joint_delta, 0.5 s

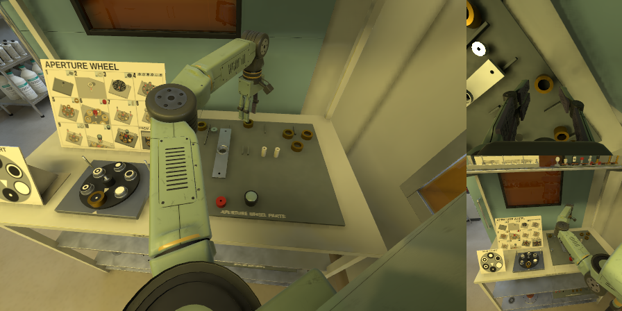R joints 9 103 93 56 77 94 95, 751 -397 870, 0 0 -100, 34 -94 0, 54. Torso joints 582. Base. Camera 226 -38 1310, 59 -32 -74, -48 -88 0

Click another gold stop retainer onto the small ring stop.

R492474512522514470490500 B500500500
